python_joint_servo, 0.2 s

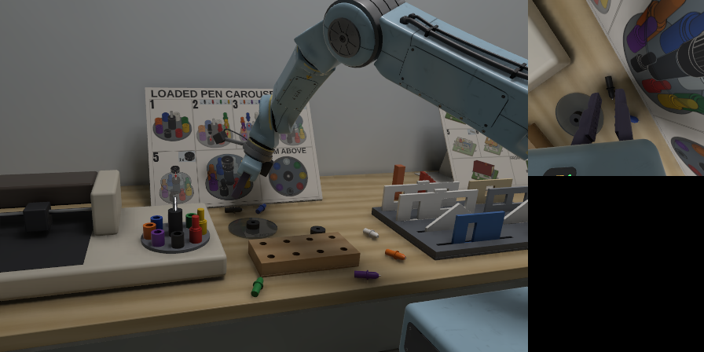R joints -38 60 -27 75 47 55 78, 659 333 55, 13 41 -91, 95 -32 -1, 21. Torso joints 512. Camera -221 527 358, 92 -27 -29, -27 -96 4
arm.servo_j([-0.668, 1.044, -0.474, 1.301, 0.827, 0.967, 1.356])
arm.gripper.move(0.021)
torso.move(0.512)

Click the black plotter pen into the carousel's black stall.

arm.servo_j([-0.669, 1.088, -0.462, 1.273, 0.850, 0.942, 1.362])
